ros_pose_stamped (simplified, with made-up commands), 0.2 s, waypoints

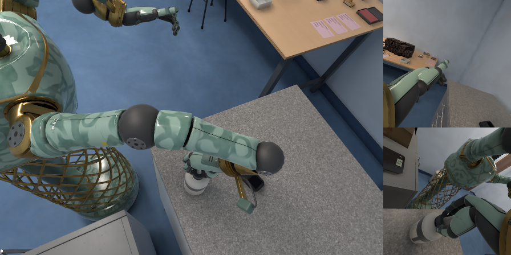R 355 -350 1004, 1 0 -100, -70 72 0, 22, tips 12 21 105, 18 56 105, 3 55 105. L 400 -44 1130, 35 -86 -38, -93 -37 0, 0, tips 55 -81 67, 19 -69 89, 4 -73 95. Camera 233 -466 1535, 26 39 -88, 91 -42 9
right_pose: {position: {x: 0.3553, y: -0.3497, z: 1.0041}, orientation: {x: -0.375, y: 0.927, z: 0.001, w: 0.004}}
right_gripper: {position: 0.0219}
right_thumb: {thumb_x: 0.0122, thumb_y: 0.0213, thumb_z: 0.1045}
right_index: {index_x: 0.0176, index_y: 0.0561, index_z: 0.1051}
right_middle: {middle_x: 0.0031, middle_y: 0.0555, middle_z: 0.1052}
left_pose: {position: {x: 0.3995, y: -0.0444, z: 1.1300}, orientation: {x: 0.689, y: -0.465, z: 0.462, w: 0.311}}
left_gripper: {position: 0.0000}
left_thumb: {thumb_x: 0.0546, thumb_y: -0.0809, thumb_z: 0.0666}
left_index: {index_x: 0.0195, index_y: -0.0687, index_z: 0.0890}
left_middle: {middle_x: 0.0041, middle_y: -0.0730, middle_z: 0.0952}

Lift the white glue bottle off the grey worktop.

right_pose: {position: {x: 0.3554, y: -0.3502, z: 1.0039}, orientation: {x: -0.375, y: 0.927, z: 0.001, w: 0.004}}
right_gripper: {position: 0.0349}
right_thumb: {thumb_x: 0.0124, thumb_y: 0.0122, thumb_z: 0.1045}
right_index: {index_x: 0.0176, index_y: 0.0655, index_z: 0.1053}
right_middle: {middle_x: 0.0028, middle_y: 0.0647, middle_z: 0.1052}
left_pose: {position: {x: 0.3995, y: -0.0445, z: 1.1300}, orientation: {x: 0.688, y: -0.464, z: 0.462, w: 0.311}}
left_thumb: {thumb_x: 0.0543, thumb_y: -0.0812, thumb_z: 0.0663}
left_index: {index_x: 0.0195, index_y: -0.0674, index_z: 0.0882}
left_middle: {middle_x: 0.0041, middle_y: -0.0715, middle_z: 0.0941}
